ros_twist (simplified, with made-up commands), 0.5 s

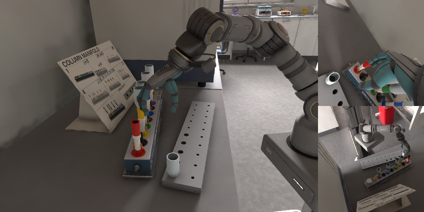R 576 66 190, 1 0 -100, 100 -1 1, 55, tips 12 5 104, 21 73 105, 6 73 105. Base. Camera 614 532 431, -7 -89 -44, -99 10 -4

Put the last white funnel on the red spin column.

twist: {linear: {x: -0.037, y: 0.068, z: -0.155}, angular: {x: 0.01, y: 0.01, z: -0.09}}
gripper: {position: 0.055}
thumb: {thumb_x: 0.000, thumb_y: 0.000, thumb_z: 0.000}
index: {index_x: 0.000, index_y: 0.000, index_z: 0.000}
middle: {middle_x: 0.000, middle_y: 0.000, middle_z: 0.000}
cmd_vel: {linear: {x: 0.000, y: 0.000}, angular: {z: 0.000}}
